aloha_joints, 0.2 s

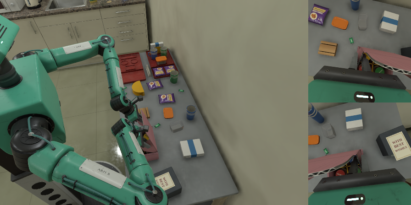R joints 70 48 -102 132 31 -88 -72, 466 -203 163, 49 -14 -86, -28 -96 0, 11. L joints 85 13 -113 112 44 -73 -81, 510 -42 164, 49 -11 -86, -24 -97 -2, 13. Torso joints 761. Base. Camera 308 -707 1045, 27 63 -73, 90 -44 -5
[1.478, 0.228, -1.969, 1.959, 0.759, -1.277, -1.417, 0.12, 1.215, 0.841, -1.785, 2.309, 0.546, -1.538, -1.264, 0.10, 0.761, 0.000, 0.000, 0.000]

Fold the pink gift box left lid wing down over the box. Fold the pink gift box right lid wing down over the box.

[1.469, 0.214, -1.964, 1.951, 0.763, -1.301, -1.388, 0.11, 1.206, 0.821, -1.778, 2.301, 0.551, -1.565, -1.231, 0.10, 0.761, 0.000, 0.000, 0.000]
